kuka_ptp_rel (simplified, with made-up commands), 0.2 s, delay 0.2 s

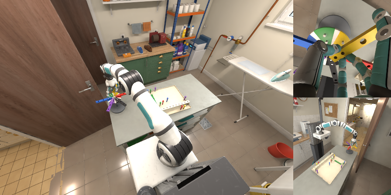R joints -16 59 55 0 66 135, 746 193 230, 0 0 -100, -49 -87 0, 16, tips 0 -17 145, 89 -29 145, 9 13 145, -9 13 145, -89 -29 145. Torso joints 842. Base. Camera 14 159 933, 58 -25 -78, -39 -92 0

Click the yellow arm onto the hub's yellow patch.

PTP_REL {A1 -0.07, A2 -0.16, A3 1.98, A4 -0.28, A5 -2.83, A6 0.20}
GRIP(1.7)
